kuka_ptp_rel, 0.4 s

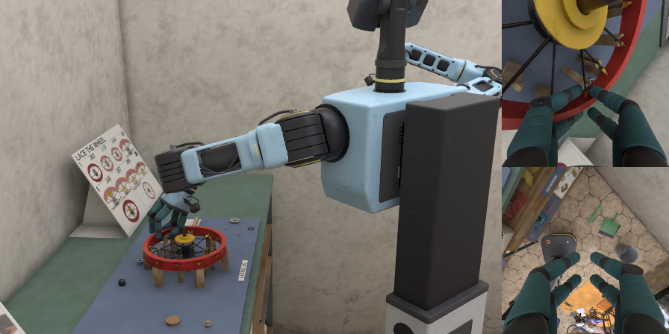R joints 112 88 -85 127 -72 111 -48, 333 -341 333, 0 0 -100, 1 -100 0, 13, tips 19 -14 131, 19 15 131, -19 15 131, -19 -14 131. L joints 69 41 -87 84 -133 99 138, 533 334 88, 8 57 -82, -7 82 57, 7, tips 19 12 131, 19 -12 131, -19 -11 130, -19 11 130. Torso joints 754. Base. Camera -687 904 683, 77 -56 -30, -59 -81 -2

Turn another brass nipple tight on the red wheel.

R: PTP_REL {A1 -0.06, A2 -0.08, A3 -0.06, A4 -0.16, A5 -0.08, A6 -0.04, A7 -0.10}
L: PTP_REL {A1 0.04, A2 -2.58, A3 -1.94, A4 -2.77, A5 -1.82, A6 1.41, A7 -1.58}
L: GRIP(1.3)
L: SET_thumb({thumb_x 0.0, thumb_y -1.7, thumb_z -0.4})
L: SET_index({index_x 0.0, index_y 5.2, index_z -2.1})
L: SET_middle({middle_x 0.0, middle_y 2.8, middle_z -0.8})
L: SET_ring({ring_x 0.0, ring_y -4.3, ring_z -1.1})
